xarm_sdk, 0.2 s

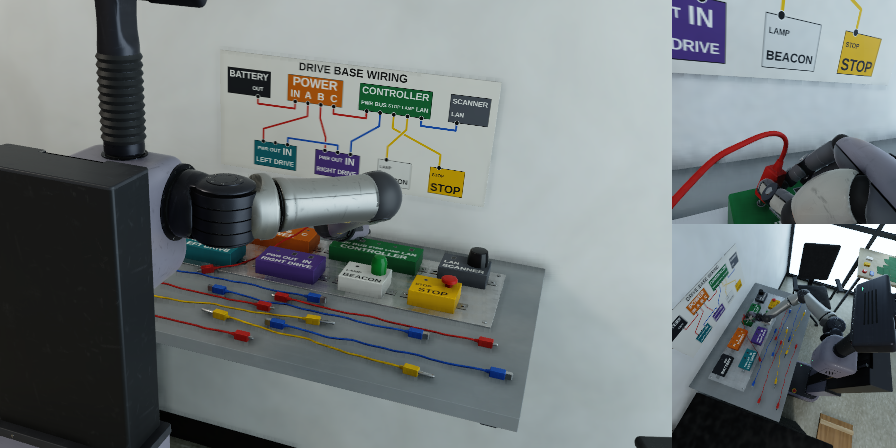R 662 -185 55, 59 40 -70, 69 -71 17, 0, tips 25 42 99, 12 58 106, 6 38 53, -8 36 46. Base. Camera -857 -626 735, 88 27 -38, 32 -95 5
arm.set_servo_cartesian([662.2, -185.4, 55.0, 166.7, -43.7, 53.3])
arm.set_gripper_position(0)
arm.move_thumb(24.7, 42.0, 99.0)
arm.move_index(11.9, 57.8, 106.5)
arm.move_middle(5.5, 37.8, 52.6)
arm.move_ring(-8.4, 36.4, 46.4)
base.move(0.0, 0.0, 0.0)

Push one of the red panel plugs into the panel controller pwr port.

arm.set_servo_cartesian([661.6, -179.7, 46.3, 168.2, -43.3, 53.0])
arm.move_thumb(17.2, 57.0, 90.5)
arm.move_index(19.0, 22.4, 90.0)
arm.move_ring(-8.4, 35.8, 46.9)
base.move(-0.2, 0.0, 0.0)
